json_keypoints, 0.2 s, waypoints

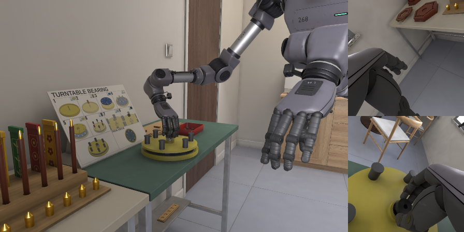R 420 -415 77, 0 0 -100, 0 100 0, 26, tips 15 28 123, 22 68 125, 5 69 125, -12 65 122, -32 66 109. L 603 194 205, 0 0 -100, -100 0 0, 96, tips 15 12 123, 26 -105 124, 5 -106 125, -16 -106 122, -40 -102 103. Base. Camera 1047 420 360, -60 -78 -19, -79 61 1
{"right": {"points": [420.1, -414.7, 197.1, 420.3, -438.0, 77.2, 420.5, -392.3, 77.1], "thumb": [14.6, 27.9, 123.4], "index": [22.4, 67.9, 124.8], "middle": [5.0, 69.4, 124.7], "ring": [-12.4, 65.2, 122.0], "little": [-32.1, 66.0, 109.3]}, "left": {"points": [603.2, 193.8, 324.7, 545.2, 193.7, 204.7, 661.2, 193.8, 204.7], "thumb": [15.0, 12.0, 123.1], "index": [25.9, -105.4, 124.4], "middle": [5.0, -106.2, 125.3], "ring": [-16.1, -106.3, 121.7], "little": [-39.7, -102.0, 103.2]}, "base": [0.0, 0.0, 0.000]}

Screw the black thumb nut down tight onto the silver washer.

{"right": {"points": [419.4, -412.5, 196.7, 407.3, -422.6, 76.8, 430.8, -402.9, 76.7], "thumb": [16.3, 39.2, 121.4], "index": [21.4, 60.9, 123.9], "middle": [5.0, 65.4, 123.7], "ring": [-12.4, 63.2, 122.0], "little": [-32.0, 64.0, 109.3]}, "left": {"points": [602.8, 193.8, 324.4, 544.7, 193.7, 204.5, 660.7, 193.8, 204.4]}, "base": [0.1, 0.0, 0.000]}
